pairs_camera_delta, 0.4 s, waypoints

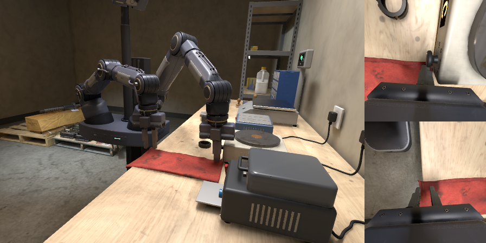R -118 88 768, 2 98 21, 97 3 -25, 24. L 118 123 701, 3 97 25, 95 5 -30, 0. Camera 321, 3 -96 -27

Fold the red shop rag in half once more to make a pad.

R: position x=-25 y=-34 z=-16 rotation rx=-0.1 ry=+0.0 rz=+0.0 | L: position x=-40 y=-38 z=-29 rotation rx=+0.9 ry=-0.9 rz=+3.5
